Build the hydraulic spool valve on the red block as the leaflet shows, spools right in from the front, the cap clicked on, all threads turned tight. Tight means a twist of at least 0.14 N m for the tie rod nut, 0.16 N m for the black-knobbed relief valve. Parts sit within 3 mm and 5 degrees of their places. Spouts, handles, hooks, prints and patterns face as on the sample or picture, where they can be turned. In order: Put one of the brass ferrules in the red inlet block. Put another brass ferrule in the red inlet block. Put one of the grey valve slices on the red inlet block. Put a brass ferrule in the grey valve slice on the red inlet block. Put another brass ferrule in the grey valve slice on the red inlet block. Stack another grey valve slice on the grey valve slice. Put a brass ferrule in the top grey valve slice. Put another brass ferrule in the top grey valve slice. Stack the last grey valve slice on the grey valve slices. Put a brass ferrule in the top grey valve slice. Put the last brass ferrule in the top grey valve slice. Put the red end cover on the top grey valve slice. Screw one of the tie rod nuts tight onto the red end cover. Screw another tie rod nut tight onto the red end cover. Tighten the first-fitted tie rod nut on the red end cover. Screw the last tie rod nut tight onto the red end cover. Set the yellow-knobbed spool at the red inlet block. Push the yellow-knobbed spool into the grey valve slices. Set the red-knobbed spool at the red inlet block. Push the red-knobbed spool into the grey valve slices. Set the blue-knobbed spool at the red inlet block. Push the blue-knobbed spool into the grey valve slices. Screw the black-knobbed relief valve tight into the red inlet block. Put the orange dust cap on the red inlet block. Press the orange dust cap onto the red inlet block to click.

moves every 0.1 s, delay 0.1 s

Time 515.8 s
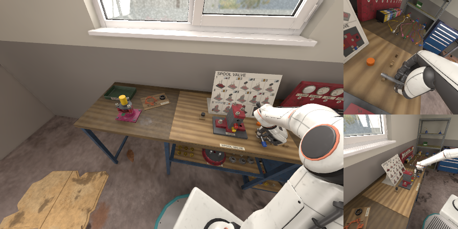C547 R645661352503598517598501481011t521549677i534582678m509582678r486557594l470555585e568541267

Rt501511497i498495498m499496498r500500498l501500498
Rt502521492i498491496m499491495r500500496l501500496
Rt503528489i498487495m499488494r500500496
Rt503526490r500500496l501501496
Rt503526490i497486495m499487494r500500496l501501496
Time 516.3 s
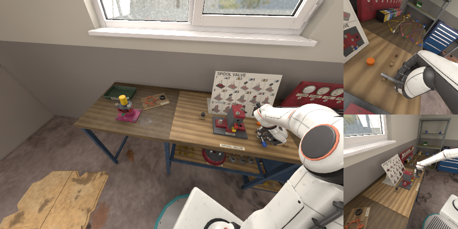C547 R645661352503598517598501481008t521552676i534581678m509581678r486557590l470556581e568541267

Rr500500496
Rr500501496l500501497
R500497499r500501496l500501497
R500491499
R499484498r500501496l500501497
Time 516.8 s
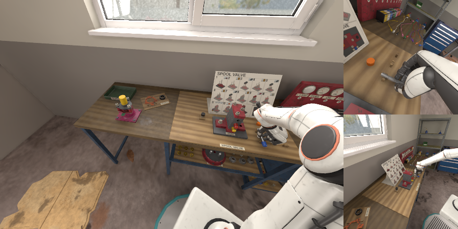C547 R645660352503599517598501481008t521552676i534581678m509581678r486557584l470557575e568541267

R497479497
R494477495
R485476489r499502498l500501499
R476476482
R468474477
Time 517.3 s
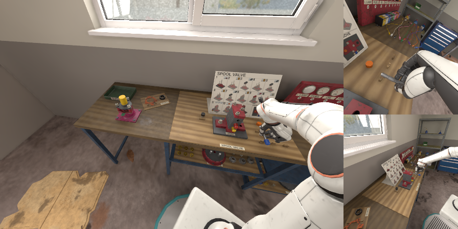C547 R640649349503598517598500481008t521552676i534581678m509581678r486559580l469559573e563538261

R464474475r500502499
R462474474
R461476476
R458477480
R456478484
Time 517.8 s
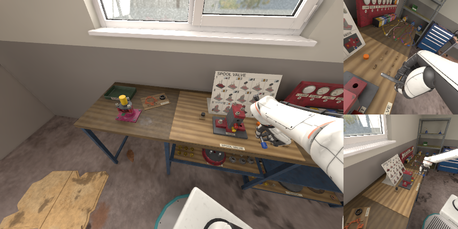C547 R621636337504598518598500481008t521552676i534581678m509581678r486561579l469559572e551532241

R455482491
R456487498
R460494509
R466501517
R479503518
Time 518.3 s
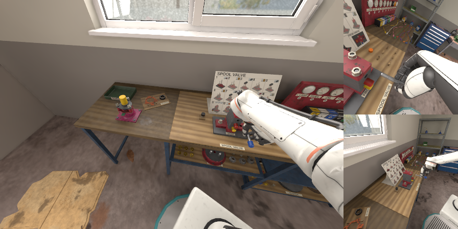C546 R598629336504598518598499481008t521552676i534581678m509581678r486561579l469559572e547531229

R491502515
R498500508
hold
R500499499t502526491
hold
